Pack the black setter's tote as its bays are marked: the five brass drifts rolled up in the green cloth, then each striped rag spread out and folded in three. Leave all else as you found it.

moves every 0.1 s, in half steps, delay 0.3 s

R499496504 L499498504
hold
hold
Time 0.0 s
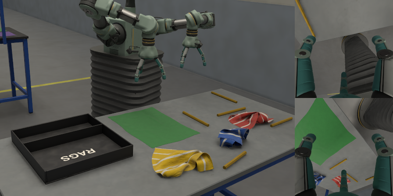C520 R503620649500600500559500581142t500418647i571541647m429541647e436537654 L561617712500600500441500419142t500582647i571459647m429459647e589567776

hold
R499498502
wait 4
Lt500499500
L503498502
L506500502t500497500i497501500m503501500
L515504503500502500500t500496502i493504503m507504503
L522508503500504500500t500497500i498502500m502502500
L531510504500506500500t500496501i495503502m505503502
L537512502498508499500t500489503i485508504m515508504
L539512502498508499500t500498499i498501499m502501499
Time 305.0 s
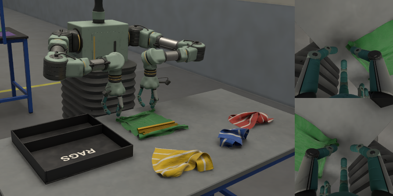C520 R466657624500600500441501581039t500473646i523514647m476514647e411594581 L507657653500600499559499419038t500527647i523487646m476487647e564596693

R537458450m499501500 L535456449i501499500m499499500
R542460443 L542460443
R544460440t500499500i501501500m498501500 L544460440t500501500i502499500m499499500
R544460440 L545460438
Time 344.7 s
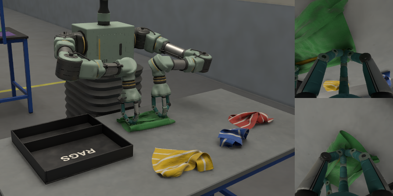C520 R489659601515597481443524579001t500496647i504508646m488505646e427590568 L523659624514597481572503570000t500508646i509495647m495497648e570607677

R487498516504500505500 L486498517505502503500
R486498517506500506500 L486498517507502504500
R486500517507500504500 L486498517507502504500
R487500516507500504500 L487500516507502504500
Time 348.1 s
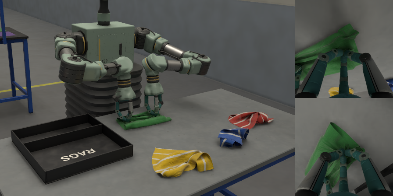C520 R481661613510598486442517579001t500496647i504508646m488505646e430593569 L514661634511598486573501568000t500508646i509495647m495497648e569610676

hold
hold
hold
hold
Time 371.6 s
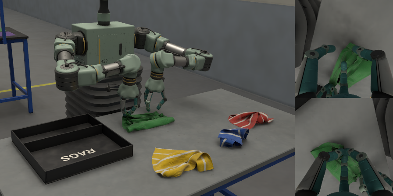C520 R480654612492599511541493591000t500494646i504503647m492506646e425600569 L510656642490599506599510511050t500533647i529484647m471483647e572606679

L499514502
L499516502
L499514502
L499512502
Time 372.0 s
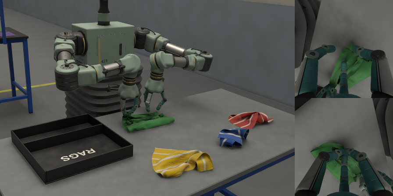C520 R480654612492599511541493591000t500494646i504503647m492506646e425600569 L510657642490599506599510511050t500533647i529484647m471483647e572606679

L499508502
hold
hold
hold
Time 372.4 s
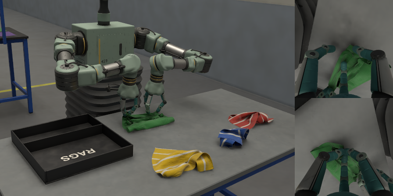C520 R480654612492599511541493591000t500494646i504503647m492506646e425600569 L510660642490599506599510511050t500533647i529484647m471483647e571608680

hold
L499500502
L499502502
L497504501
L497506501
L496506502
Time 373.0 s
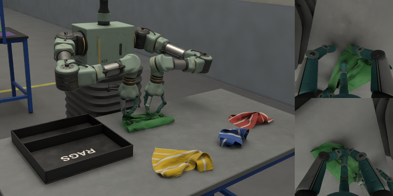C520 R480654612492599511541493591000t500494646i504503647m492506646e425600569 L510661642490599506599510511050t500533647i529484647m471483647e571608680

L498506503
L498506503
L499506502t500499500i498500500m501501500
L497506501t500495500i494503500m504503500
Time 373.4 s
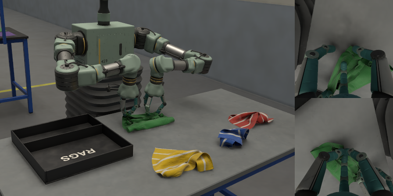C520 R480654612492599511541493591000t500494646i504503647m492506646e425600569 L510662642490599506599510511050t500533647i529484647m471483647e571609680

L498506499
L497504498i495503500m505502500
L498504496t500496501i495503500m505502500
Li495503500m505502500
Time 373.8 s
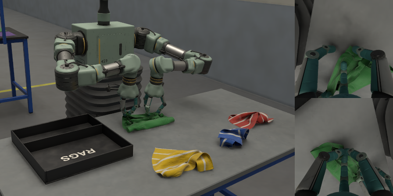C520 R480654612492599511541493591000t500494646i504503647m492506646e425600569 L510663642490599506599509511047t500532646i527485647m472484647e571610680

L498504496t500497501i495503500m504503500
L498504496t500496501i494503500m504503500
L498504496t500496500i494503499m504503500
L498504496t500496500i494503499m505503500
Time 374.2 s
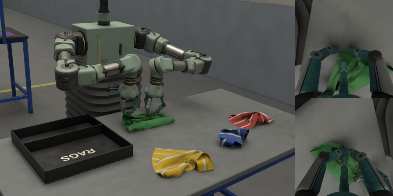C520 R480654612492599511541493591000t500494646i504503647m492506646e425600569 L510663641490599506599509511034t500526646i521488647m478487647e571609680

L498504496t500496501i495503500m505503500
L498504496t500496501i496503500m505503500
L498504496t500497501i496503500m505503500
L498504496t500496501i495503500m505503500
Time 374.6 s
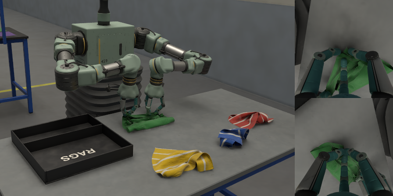C520 R480654612492599511541493591000t500494646i504503647m492506646e425600569 L510663640490599506599509511022t500520646i514492647m482490647e571609679

L498504496t500496501i495503500m505503500
L498504496t500496501i495503500m505503500
L499506497t500495500i494503499m505503499
L499506497t500495500i494503499m506504499
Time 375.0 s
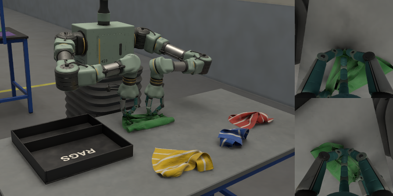C520 R480654612492599511541493591000t500494646i504503647m492506646e425600569 L510663639490599506599509511010t500514646i510495647m488493647e570609679

Lt500494500i497501499m502502499
L498506499t500492496i488506493m511507494
L498506499t500482490i475514483m523514484
Lt500475483i466519471m533520473
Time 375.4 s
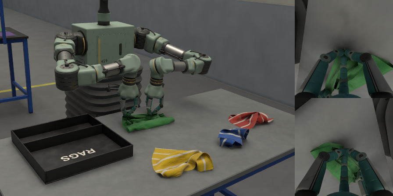C520 R480654612492599511541493591000t500494646i504503647m492506646e425600569 L510663639490599506599509511004t500510647i507496648m491494648e570609679

L499504502t500474482i465519469m534521471
Li466516470
hold
hold
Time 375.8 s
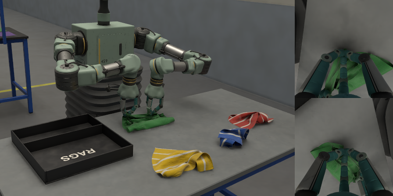C520 R480654612492599511541493591000t500494646i504503647m492506646e425600569 L510663638490599506599510511000t500507647i506500647m491494648e570609678

L501500503
L502494501
L503486499
L504478498499498497500
L504472498
L504468498
L504468498
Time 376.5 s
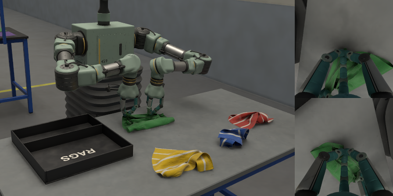C520 R480654612492599511541493591000t500494646i504503647m492506646e425600569 L510662638490599506599510511000t500507646i506500647m491494648e570609678

L504470498501500498500
L504474498
L502480497
L500486500
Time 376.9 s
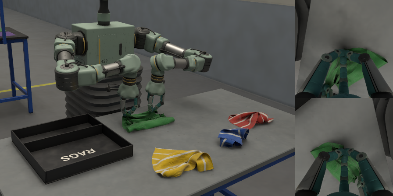C520 R480654612492599511541493591000t500494646i504503647m492506646e425600569 L511658637491599505599509511000t500507646i506500647m492494648e571606678

hold
L499496502
hold
hold
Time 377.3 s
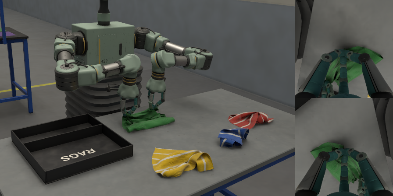C520 R480654612492599511541493591000t500494646i504503647m492506646e425600569 L512655637491599506599508512000t500507646i506500647m492494648e571603677

R500496500499500497500 L500496500498500499500
R501492498498502496500 L502492497
R503488495496502495500 L505486492496498495500
R508484491493504493500 L509480487494496494500
R509480489492504490500 L512478482494496494500
R511480486490504489500 L513476480494496494500
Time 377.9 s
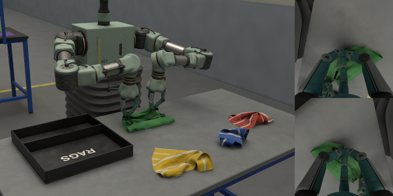C520 R480653612493599511541493591000t500494646i504503647m492506646e425600569 L512654637492599506599508512000t500507646i506500647m492494648e571603677

R513480484490504489500 L516478479493496493500
R512482482490504489500 L517480478492496495500
R513486480491504492500 L518486476492496495500
R516490479491504492500 L519490474492496495500
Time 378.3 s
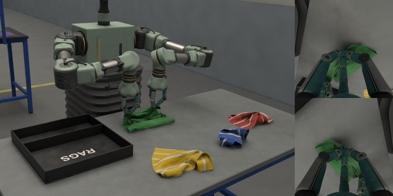C520 R482651610497600507542495590000t500494646i504503647m492506646e425598568 L514651634494600503599505513000t500507646i506500647m492494648e571600676

R517494478493504493500 L520492473492496495500
R518496476493504493500 L520494473492498495500
R516496475493504493500 L520496473492498495500
R518498476493502493500 L519498474492498495500
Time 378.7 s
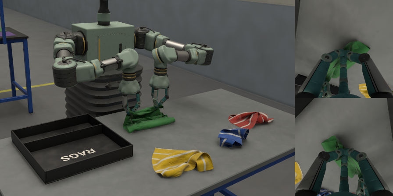C520 R485649606503600501544497590000t500494646i504503647m492506646e424596568 L517649629498600498599502516000t500507646i506500647m492494648e571597676

R518500476493502493500 L519500474492496495500
R518502476492502495500 L519502474492496495500
R518504476492504495500 L519504474492496495500
R518506476493504496500 L519506474492496495500
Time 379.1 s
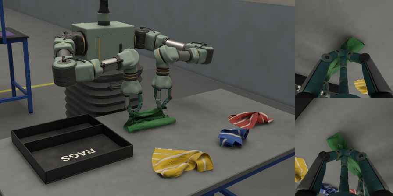C520 R487649602506600498546499589000t500494646i504503647m492506646e424595568 L521649625501600494599500517000t500507646i506500647m492494648e571596676

R518506476494504494500 L519508474492496495500
R518508476494504494500 L519508474
R517508478494504494500 L518508476493498496500
R514508478493502496500 L517508478493498496500
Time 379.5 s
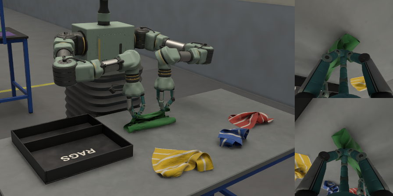C520 R491650597509599494547501588000t500494646i504503647m492506646e424595568 L524649620504599489598498519000t500507646i506500647m492494648e571596676

R512506482495502497500 L512506482493498496500
R509504487495502497500 L509504487
hold
hold
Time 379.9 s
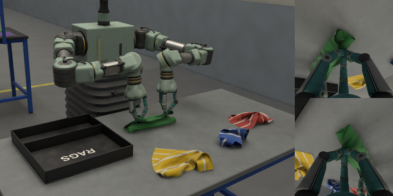C520 R494651593512599491549502587000t500494646i504503647m492506646e424596568 L527651616506599486598497521000t500507646i506500647m492494648e571597675

hold
hold
hold
hold
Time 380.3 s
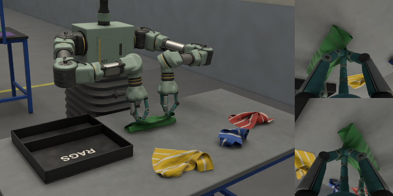C520 R495652591513598489550503587000t500494646i504503647m492506646e424597568 L529652614507598484598496521000t500507646i506500647m492494648e571598675

hold
hold
hold
hold
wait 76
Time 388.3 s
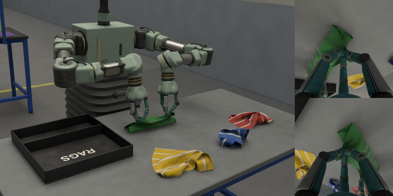C520 R495652591513598488550503587000t500494646i504503647m492506646e424597568 L529652614507598484598496521000t500507646i506500647m492494648e571598675

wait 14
R503498499 L501498498499498502500
R504500498501500498500 L503500495
R509502494502500497500 L507502490496498502500
R512504489503502495500 L509504487495498504500
R514506485503502492500 L510506480494498506500
R516506482503502492500 L511506479493498507500
R516506482504502491500 L512508477491498506500
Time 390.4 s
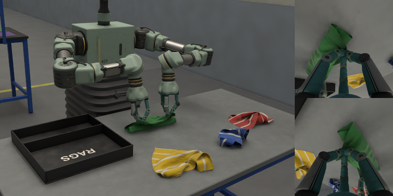C520 R496652591514598489550502587000t500494646i504503647m492506646e424597568 L529652612507598483597497522000t500507646i506500647m492494648e571598675

R516506482504502491500 L515506477491498506500
R518508483504502491500 L515508477492498505500
R518508483504502491500 L514508475492498505500
R518510483503502492500 L512510477493496507500
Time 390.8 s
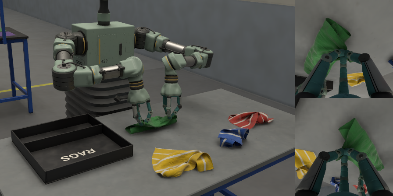C520 R499654588518598491551498586000t500494646i504503647m492506646e423600568 L531654609503598479597502523000t500507646i506500647m492494648e571601677

R518510483503504492500 L511510476493496507500
R520510484504504493500 L511512476495496508500
R520512484504504493500 L510512478496496507500
R519514486504504493500 L510512478496498507500
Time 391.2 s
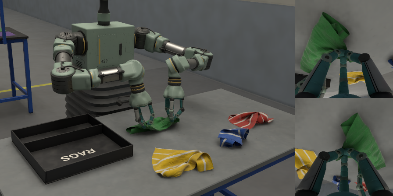C520 R503656584523597493552493585000t500494646i504503647m492506646e422603568 L534656604500597475597507525000t500507646i506500647m492494648e571605678

R519514486504502493500 L509514479497498505500
R518514488503502495500 L509514479
R515516488 L506514483
R511514490 L504512486
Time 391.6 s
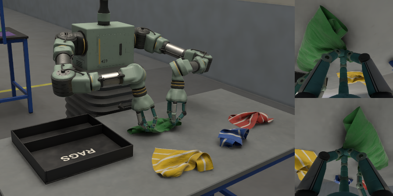C520 R506658582527596495554489584000t500494646i504503647m492506646e422606569 L536658600496596473596511526000t500507646i506500647m492494648e570607678

R509510494 L504510491
hold
hold
hold
